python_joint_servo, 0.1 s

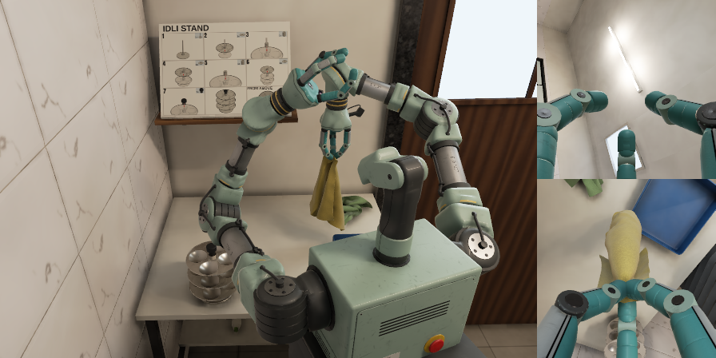R joints 122 23 -97 71 -112 132 22, 533 -144 357, -1 0 -100, -94 34 1, 0, tips 0 -6 147, 6 2 146, -9 6 147. L joints 83 6 -25 104 -44 37 28, 308 -29 703, -48 -64 60, 87 -28 40, 40, tips 0 28 146, 24 -14 147, -24 -14 146. Torso joints 309. Base. Camera -492 425 959, 81 -28 -51, -34 -94 -2
right.servo_j([2.128, 0.395, -1.695, 1.246, -1.954, 2.305, 0.385])
right.gripper.move(0.000)
right.move_thumb(0.000, -0.006, 0.147)
right.move_index(0.006, 0.002, 0.146)
right.move_middle(-0.009, 0.006, 0.147)
left.servo_j([1.442, 0.112, -0.440, 1.809, -0.769, 0.644, 0.480])
left.gripper.move(0.040)
left.move_thumb(0.000, 0.028, 0.146)
left.move_index(0.024, -0.014, 0.147)
left.move_middle(-0.024, -0.014, 0.146)
torso.move(0.309)
base.move(0.000, 0.000, 0.000)

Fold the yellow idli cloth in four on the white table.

right.gripper.move(0.005)
right.move_thumb(0.000, 0.009, 0.138)
right.move_index(-0.011, -0.006, 0.135)
right.move_middle(0.009, -0.006, 0.135)
left.move_thumb(0.000, 0.028, 0.147)
left.move_index(0.024, -0.014, 0.146)
left.move_middle(-0.024, -0.014, 0.147)
